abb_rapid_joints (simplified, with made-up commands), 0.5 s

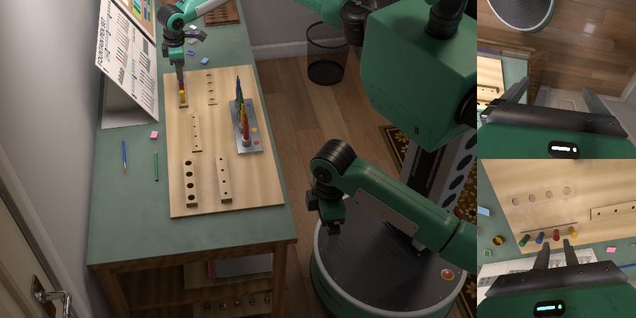R joints 73 87 -78 90 90 -84 28, 480 -648 115, 0 1 -100, 42 91 1, 28. L joints 90 43 -78 111 -85 102 -137, 532 178 244, 0 0 -100, 42 91 0, 110. Torso joints 592. Base. Camera 1037 690 1230, -34 -59 -73, -85 53 -4
T_ROB_R: MoveAbsJ [72.5,87.2,-78.3,90.4,89.5,-84.3,27.9], v10, fine, tool0;
T_ROB_R: g_MoveTo 28.0;
T_ROB_L: MoveAbsJ [90.2,43.1,-77.6,110.9,-85.4,101.6,-136.5], v10, fine, tool0;
T_ROB_L: g_MoveTo 110.0;
Set_torso [591.5];
Set_base [0.0,0.0,0.0];

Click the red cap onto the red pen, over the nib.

T_ROB_R: MoveAbsJ [70.1,86.6,-79.6,89.6,89.0,-80.3,27.9], v60, fine, tool0;
Set_base [0.0,-0.1,0.0];
